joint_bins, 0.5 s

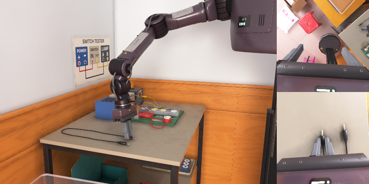R joints 74 35 -114 65 -55 11 -4, 504 -244 14, -11 14 -99, 78 62 0, 11. L joints 155 22 -140 91 -78 57 138, 487 203 522, 0 0 -100, 0 -100 0, 110. Torso joints 840. Base. Camera 814 724 413, -34 -92 -21, -94 34 0

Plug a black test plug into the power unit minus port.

139 154 141 159 115 119 157 0 128 128 128 128 128 128 128 255 128 128 128 128
